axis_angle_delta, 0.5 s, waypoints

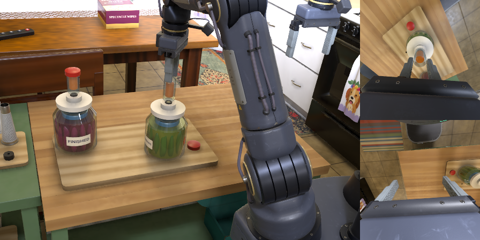R 369 -79 368, 0 0 -100, 0 100 0, 110. L 497 259 270, 0 0 -100, -77 64 0, 34. Base. Camera -437 660 736, 78 -37 -51, -38 -92 9

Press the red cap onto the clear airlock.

right position: 0.0 0.0 0.0
left position: -0.3 -4.7 0.1; rotation: 0.43 -0.19 0.88 10.9; gripper: 5.9
base: 0.0 0.0 0.0
